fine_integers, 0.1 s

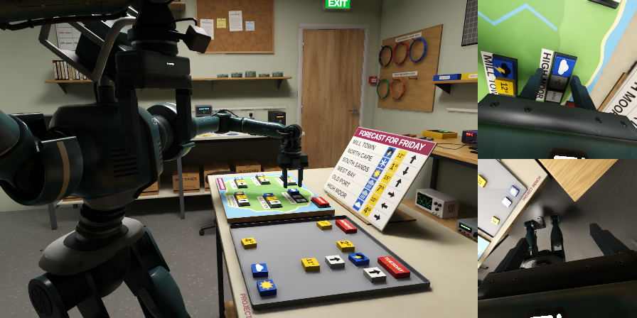R 358 -213 366, 0 0 -100, 0 -100 0, 110. L 369 570 64, 1 0 -100, 84 54 1, 50. Base. Camera 648 -583 433, -40 89 -22, 92 40 -2
35804,-21330,36568,31415,0,-9,11000,36865,56961,6416,15027,27476,21,4989,0,0,0

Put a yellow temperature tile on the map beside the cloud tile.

35797,-21344,36567,31417,1,-6,11000,36684,52462,7260,14829,27579,21,4988,2,1,0
